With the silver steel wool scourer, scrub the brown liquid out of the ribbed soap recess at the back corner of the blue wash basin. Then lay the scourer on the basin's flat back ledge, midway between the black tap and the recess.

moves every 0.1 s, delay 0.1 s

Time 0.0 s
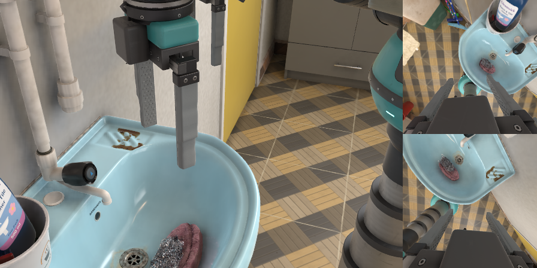C534 R501581434499600500449499586080e537512490 L491568345499600500449500586080e554519322

hold
Re497508503
Re493520506
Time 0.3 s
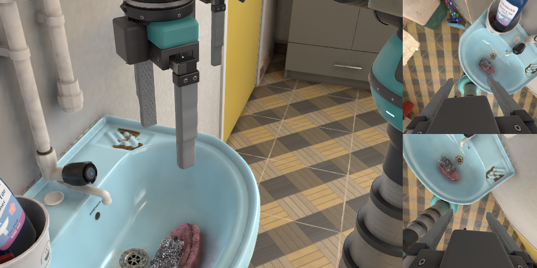C534 R501581434500600500449499586080e536514491 L491567345499600500449500586080e554519322

Re490528507
Re490530507
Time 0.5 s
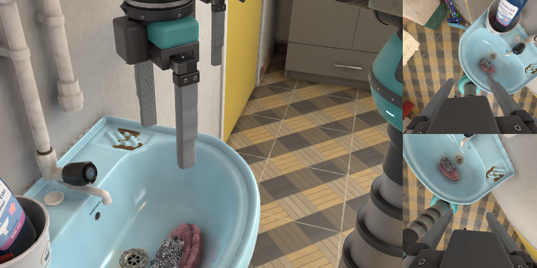C534 R501581434500600500449500586080e535516492 L491568345499600500449500586080e554519322

R499500501e489531504
R500500501e490528502
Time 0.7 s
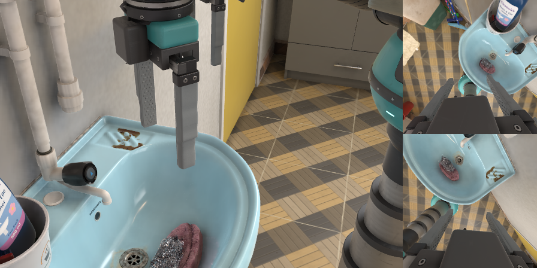C534 R501581434500600500449500586080e533523493 L491568345499600500449500586080e554519322

Re491526501
Re492523500
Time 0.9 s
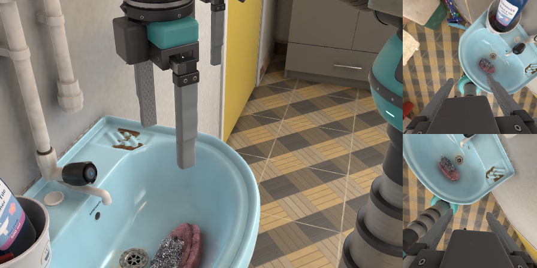C534 R501581434500600500449500586080e531529494 L491568345499600500449500586080e554519322

R500501500500500500490e494517499
R498503497500498500500
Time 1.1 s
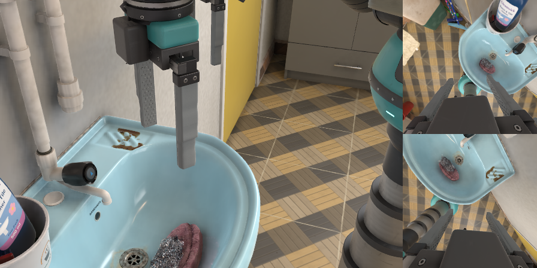C534 R501581434500600500449500586077e528536494 L491568345499600500449500586080e554519322

R495507493498496500500
R491515485496493500500
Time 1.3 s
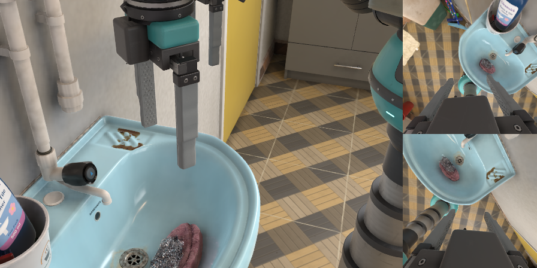C534 R500582433500600500448500585070e527538493 L491568345499600500449500586080e554519322

R487522477494490501500
R482529469492487501500e482532486
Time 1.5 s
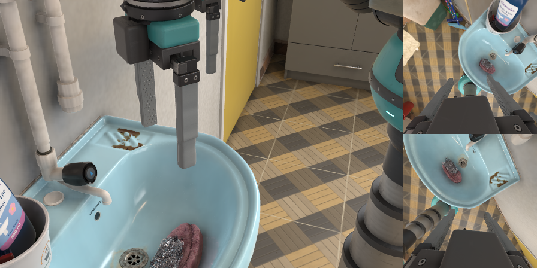C534 R497587427500600495441504580070e523545490 L491567345499600500449500586080e554519322

R479534464491484501500
R477536462490483501500
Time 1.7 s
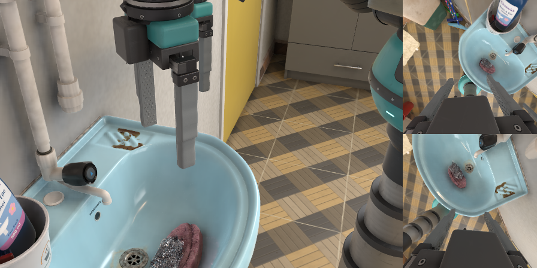C534 R493595420500599488432509572070e519553486 L491567345499600500449500586080e554519322

R477537461489483501500
R480538462489483502500
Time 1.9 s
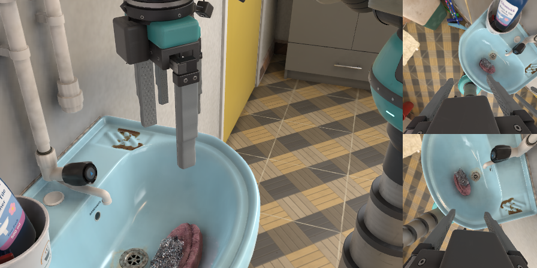C534 R489601413502598482425513565070e517557484 L491568345499600500449500586080e554519322

R483539463490483502500
R487540466490484501500
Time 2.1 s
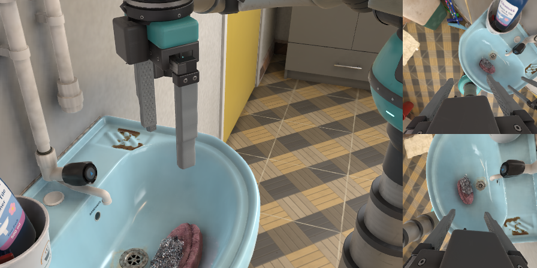C534 R485610405504597475417517553070e515565479 L491568345499600500449500586080e554519322

R491540469490484501500
R496540472491485502500
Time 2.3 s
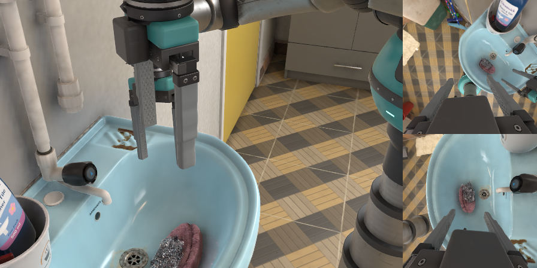C534 R483619398508595469411520541070e514572474 L491568345499600500449500586080e554519322

R500540474491486502500
R502537477492487501500
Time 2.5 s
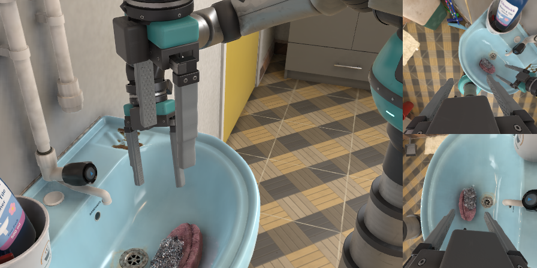C534 R482628392510593464407522529070e514577469 L491568345499600500449500586080e554519322

R504534481493489501500
R503524487496494501500
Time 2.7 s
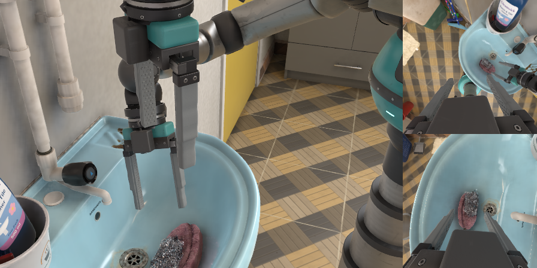C534 R483637386515590459404523516070e515584464 L491568345499600500449500586080e554519322

R502515493
R501507497
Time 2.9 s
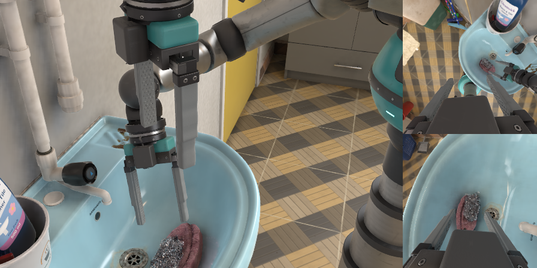C534 R484640385515590458404523514070e516585463 L491568345499600500449500586080e554519322

R501502499500500500500
R500500500
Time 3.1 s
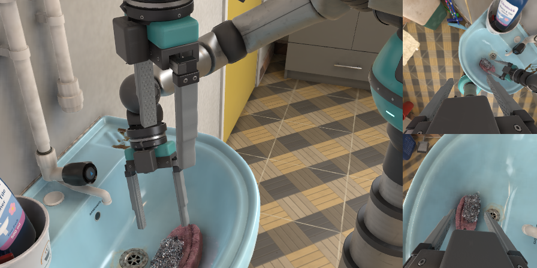C534 R484642384515590458404523514070e516586463 L491568345499600500449500586080e554519322

hold
hold
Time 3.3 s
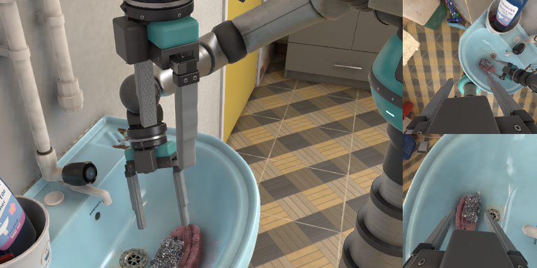C534 R484642384515590458404523514070e516586463 L491568345499600500449500586080e554519322

R500503500
R500508499
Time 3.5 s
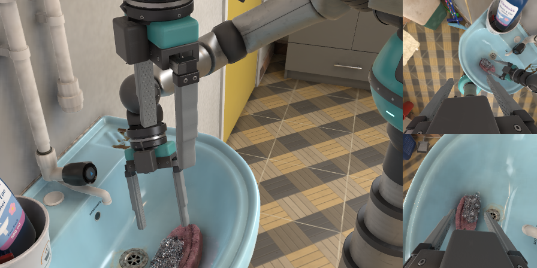C534 R484642384515590458404523514070e516586463 L491568345499600500449500586080e554519322

R501516498
R501521497500499500500
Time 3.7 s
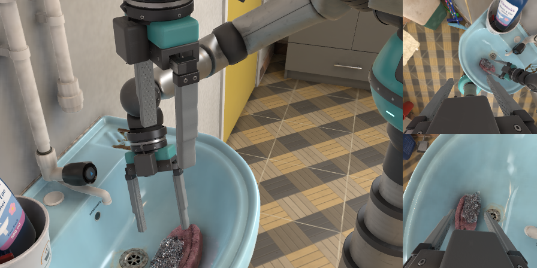C534 R484645384515590458404523514070e516587462 L491568345499600500449500586080e554519322

R502521496
R502518495
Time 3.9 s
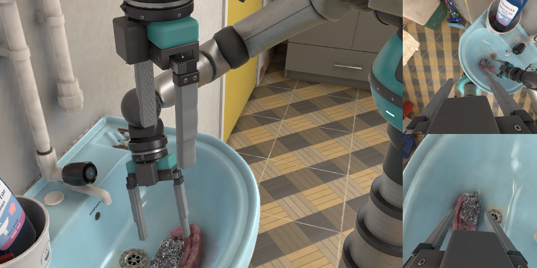C534 R484649383516590459404523513070e517588461 L491568345499600500449500586080e554519322

R502516494
R502515494500500500460
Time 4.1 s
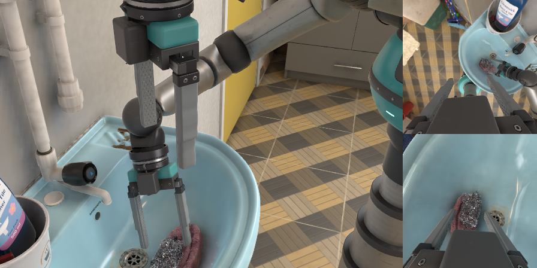C534 R485653382516590459404523513070e517590459 L491568345499600500449500586080e554519322

R502512495500500500460
R501509497500500501460
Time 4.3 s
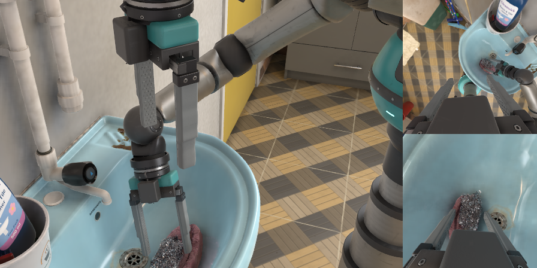C534 R486657380516590459404523513059e518592457 L491568345499600500449500586080e554519322

R500504498500500501460
R500501499500500500462
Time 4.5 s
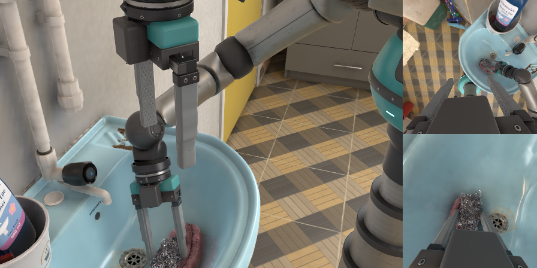C534 R486658380515590459403522513046e518592457 L491568345499600500449500586080e554519322

hold
hold
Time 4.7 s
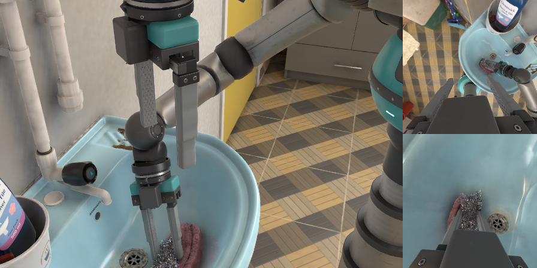C534 R486658380515590459403522513024e518592456 L491568345499600500449500586080e554519322

hold
R500500500500500500493
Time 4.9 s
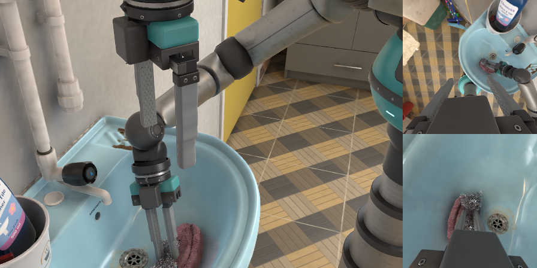C534 R486658380515590458403522513016e518592456 L491568345499600500449500586080e554519322

hold
hold
